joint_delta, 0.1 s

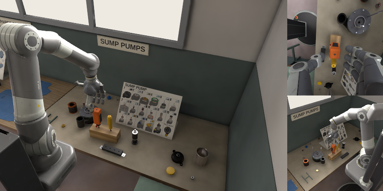R joints -32 9 -32 123 -9 57 -27, 477 16 264, 1 -1 -100, 99 14 1, 60, tips 0 -44 176, 30 39 178, 0 39 178, -30 40 178. Torso joints 787. Base. Camera -296 -571 1029, 76 28 -59, 37 -93 4

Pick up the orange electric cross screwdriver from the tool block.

R506501496501506502505499t500501500i500501500m500501500r500501500
